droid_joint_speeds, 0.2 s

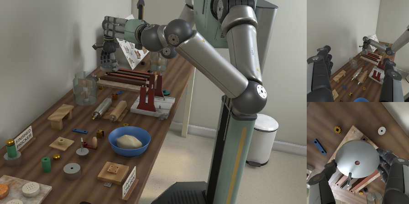R joints 18 4 26 90 -13 -109 53, 521 -417 109, -1 0 -100, 39 -92 -1, 99, tips 0 -60 145, 23 52 147, 0 57 147, -23 52 147. L joints -2 54 30 125 -65 38 148, 438 224 504, 29 -95 -13, -95 -27 -11, 126, tips 0 76 145, 23 -74 147, 0 -74 147, -23 -74 147. Torso joints 926. Base. Camera 475 1311 792, -11 -88 -47, -99 10 6

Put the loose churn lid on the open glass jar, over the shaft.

[-0.16, -0.13, -0.07, 0.56, -0.25, 0.13, -0.36, 0.33, 0.000, 0.000, 0.000, 0.000, 0.000, 0.000, 0.000, 0.000, 0.000, 0.000, 0.000, 0.000, -0.01, 0.00, 0.02, 0.00, -0.01, 0.01, 0.00, 0.00, 0.000, 0.000, 0.000, 0.000, 0.000, 0.000, 0.000, 0.000, 0.000, 0.000, 0.000, 0.000, 0.000, 0.000, 0.000, 0.00]
